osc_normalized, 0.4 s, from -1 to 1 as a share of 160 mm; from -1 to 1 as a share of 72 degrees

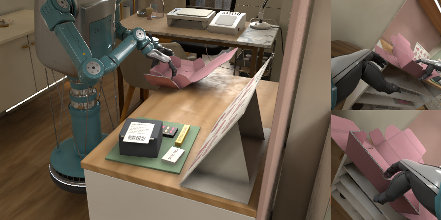R 481 -32 833, 10 -2 -99, 98 19 9, 71, tips 15 3 124, 21 90 125, 4 88 125. L 386 200 820, 19 -96 -18, -98 -20 -1, 70, tips 15 -4 124, 21 -89 126, 4 -89 125. Base. Camera 1072 -1476 1486, -33 82 -47, 93 38 1

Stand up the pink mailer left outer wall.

[0.000, 0.000, 0.000, 0.000, 0.000, 0.000, -0.46, 0.000, 0.000, 0.000, 0.000, 0.000, 0.000, 0.000, 0.000, 0.000, 0.216, -0.005, -0.031, -0.048, -0.010, 0.034, -0.46, 0.000, 0.000, 0.000, 0.000, 0.000, 0.000, 0.000, 0.000, 0.000, 0.000, 0.000, 0.000]
